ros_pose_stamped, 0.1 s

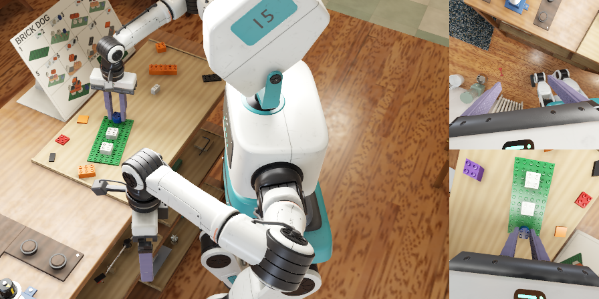R 442 -352 42, 0 0 -100, 98 -21 0, 30. L 337 283 268, 0 0 -100, 0 -100 0, 128. Base. Camera 300 973 1338, -10 -67 -74, -99 8 7
right_pose: {position: {x: 0.4415, y: -0.3516, z: 0.0418}, orientation: {x: -0.778, y: -0.628, z: 0.001, w: 0.001}}
right_gripper: {position: 0.0296}
left_pose: {position: {x: 0.3371, y: 0.2832, z: 0.2685}, orientation: {x: 1.000, y: 0.000, z: 0.000, w: 0.000}}
left_gripper: {position: 0.1280}
base: {forward: 0.0000, left: 0.0000, turn_left: 0.000}

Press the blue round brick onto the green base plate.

right_pose: {position: {x: 0.4415, y: -0.3516, z: 0.0388}, orientation: {x: -0.778, y: -0.628, z: 0.001, w: 0.001}}
right_gripper: {position: 0.0000}
